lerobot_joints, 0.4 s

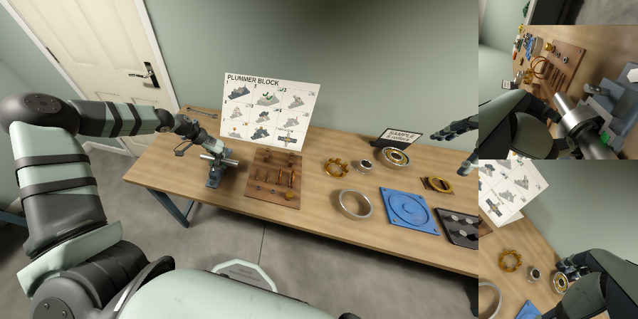R joints 170 58 47 103 80 -19 -52, 448 -355 344, 0 0 -100, 100 0 0, 81, tips 13 -10 103, 18 89 104, 3 90 105, -11 90 102. L joints 129 44 26 100 7 -32 -120, 517 205 83, 29 -3 -96, 5 100 -1, 11, tips 13 -23 105, 13 -54 106, 6 -38 53, -8 -36 47. Torso joints 721. Base. Head 14 52. Camera 128 19 597, 60 15 -79, 25 -97 0
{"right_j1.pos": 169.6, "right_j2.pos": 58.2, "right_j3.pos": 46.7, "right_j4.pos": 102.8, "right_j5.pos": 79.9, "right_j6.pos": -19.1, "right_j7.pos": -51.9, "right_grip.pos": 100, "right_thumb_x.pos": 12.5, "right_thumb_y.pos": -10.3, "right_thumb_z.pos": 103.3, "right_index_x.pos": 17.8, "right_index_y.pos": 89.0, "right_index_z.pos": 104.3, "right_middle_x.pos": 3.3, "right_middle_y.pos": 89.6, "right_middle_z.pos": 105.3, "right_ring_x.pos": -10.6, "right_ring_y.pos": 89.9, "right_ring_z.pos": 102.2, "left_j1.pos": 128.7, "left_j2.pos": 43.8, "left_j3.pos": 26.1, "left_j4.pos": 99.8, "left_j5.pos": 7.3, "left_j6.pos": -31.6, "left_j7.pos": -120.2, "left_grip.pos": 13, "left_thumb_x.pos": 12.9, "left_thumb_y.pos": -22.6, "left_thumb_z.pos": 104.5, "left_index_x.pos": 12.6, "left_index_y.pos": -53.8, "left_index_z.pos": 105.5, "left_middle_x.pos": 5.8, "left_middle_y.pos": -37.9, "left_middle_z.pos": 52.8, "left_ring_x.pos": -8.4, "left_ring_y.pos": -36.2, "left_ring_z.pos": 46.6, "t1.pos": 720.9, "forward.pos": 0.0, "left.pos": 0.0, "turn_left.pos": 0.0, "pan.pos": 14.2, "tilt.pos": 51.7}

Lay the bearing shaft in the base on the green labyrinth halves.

{"right_j1.pos": 169.4, "right_j2.pos": 58.1, "right_j3.pos": 46.6, "right_j4.pos": 102.7, "right_j5.pos": 79.8, "right_j6.pos": -19.1, "right_j7.pos": -51.9, "right_grip.pos": 100, "right_thumb_x.pos": 12.5, "right_thumb_y.pos": -10.3, "right_thumb_z.pos": 103.3, "right_index_x.pos": 17.8, "right_index_y.pos": 89.0, "right_index_z.pos": 104.3, "right_middle_x.pos": 3.3, "right_middle_y.pos": 89.6, "right_middle_z.pos": 105.3, "right_ring_x.pos": -10.6, "right_ring_y.pos": 89.9, "right_ring_z.pos": 102.2, "left_j1.pos": 128.9, "left_j2.pos": 43.8, "left_j3.pos": 26.0, "left_j4.pos": 99.8, "left_j5.pos": 7.4, "left_j6.pos": -31.8, "left_j7.pos": -120.1, "left_grip.pos": 24, "left_thumb_x.pos": 12.8, "left_thumb_y.pos": -15.2, "left_thumb_z.pos": 104.6, "left_index_x.pos": 12.6, "left_index_y.pos": -62.3, "left_index_z.pos": 105.6, "left_middle_x.pos": 5.8, "left_middle_y.pos": -36.9, "left_middle_z.pos": 55.8, "left_ring_x.pos": -8.4, "left_ring_y.pos": -35.2, "left_ring_z.pos": 48.6, "t1.pos": 720.8, "forward.pos": 0.0, "left.pos": -0.1, "turn_left.pos": 0.0, "pan.pos": 14.2, "tilt.pos": 51.7}
